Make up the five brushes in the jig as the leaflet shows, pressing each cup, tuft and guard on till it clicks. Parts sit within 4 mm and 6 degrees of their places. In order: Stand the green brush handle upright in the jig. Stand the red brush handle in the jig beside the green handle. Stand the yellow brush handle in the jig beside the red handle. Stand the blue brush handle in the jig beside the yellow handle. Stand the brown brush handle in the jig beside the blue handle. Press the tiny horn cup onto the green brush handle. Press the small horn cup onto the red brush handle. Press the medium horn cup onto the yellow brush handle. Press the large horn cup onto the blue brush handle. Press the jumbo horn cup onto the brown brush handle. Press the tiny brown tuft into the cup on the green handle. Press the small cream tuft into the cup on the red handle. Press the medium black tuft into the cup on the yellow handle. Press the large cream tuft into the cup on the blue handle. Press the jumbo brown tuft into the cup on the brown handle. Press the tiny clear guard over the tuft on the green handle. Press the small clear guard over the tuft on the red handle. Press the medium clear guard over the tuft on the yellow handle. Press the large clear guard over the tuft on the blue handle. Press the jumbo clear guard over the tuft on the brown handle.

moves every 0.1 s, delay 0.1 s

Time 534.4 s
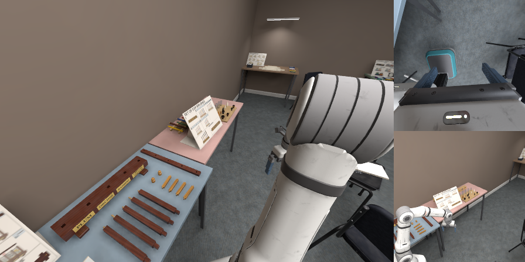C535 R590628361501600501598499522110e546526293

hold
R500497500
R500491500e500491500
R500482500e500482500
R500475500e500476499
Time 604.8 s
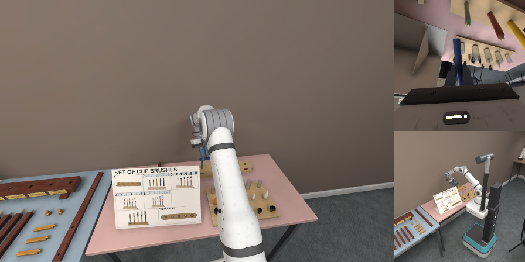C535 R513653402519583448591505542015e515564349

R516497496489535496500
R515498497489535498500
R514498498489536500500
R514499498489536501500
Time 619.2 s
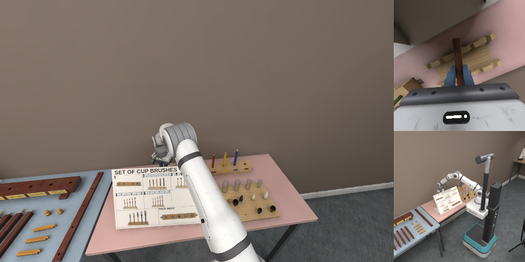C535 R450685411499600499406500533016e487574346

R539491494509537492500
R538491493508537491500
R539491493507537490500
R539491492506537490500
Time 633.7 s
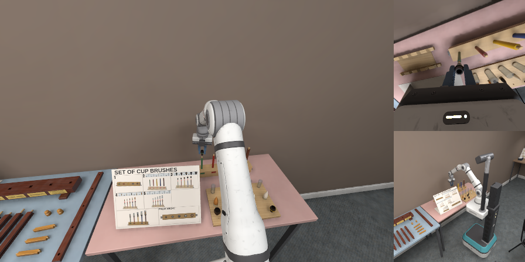C535 R508658421500600500600500491021e520554342

hold
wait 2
R500503500
R499506499500500501500
R499509499
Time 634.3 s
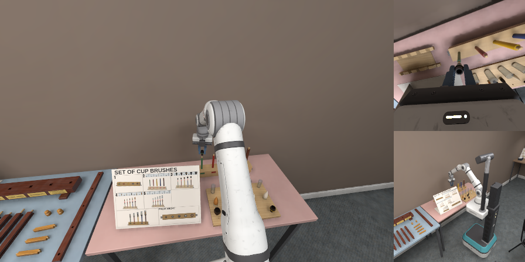C535 R508658421500600500600500492021e520554342

R500509500
R500509500
R500508500
R500508499
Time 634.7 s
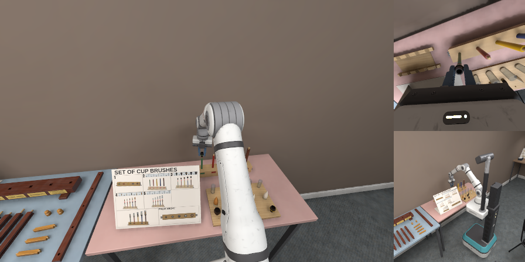C535 R508663421499600500600501492021e520555343

R500509499
R500510499
R500510500
R500511499499500500500
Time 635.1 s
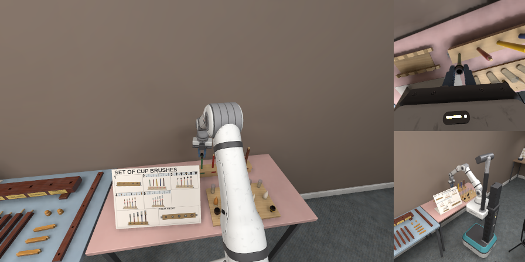C535 R508665422499600500600501492021e519556345

R500510500
R500505499
R500500499
R500497499
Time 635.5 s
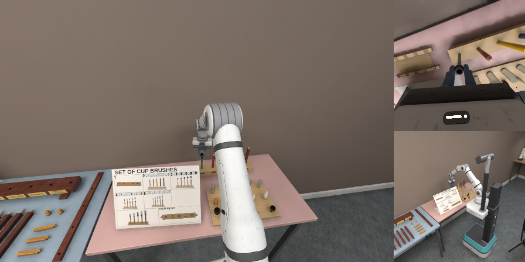C535 R508664421499600500600501492021e519556345

R500496499
R500496499
hold
R500499500
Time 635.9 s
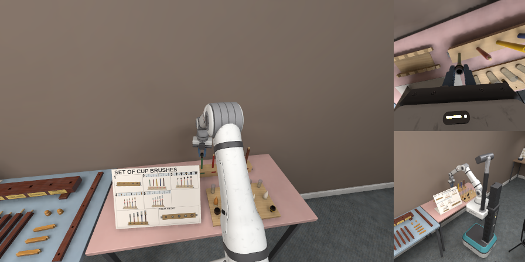C535 R508663421500600500600500492021e519556344

hold
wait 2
R500502499
R500504499500500500511
hold
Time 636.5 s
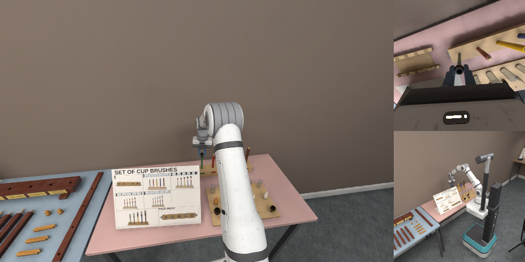C535 R508663421499600500600500492021e520556344

hold
hold
hold
hold
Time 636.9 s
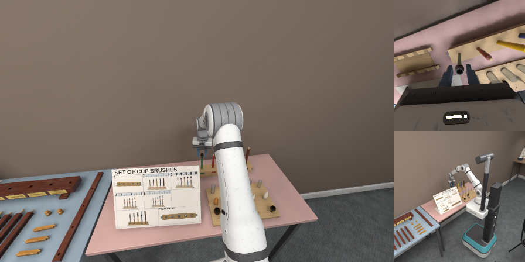C535 R508664421499600500600500492032e519556344

R501488499500500500510
R503478495
R511480480
R520492462
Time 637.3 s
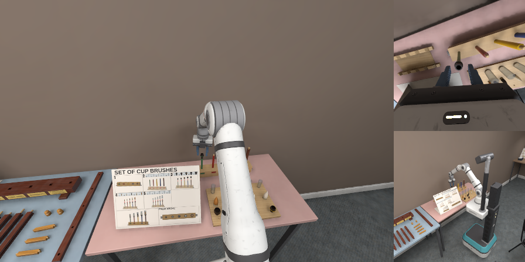C535 R509659419499600500600500492042e520554342

R528503449
R530510444
R531515442
R531518442
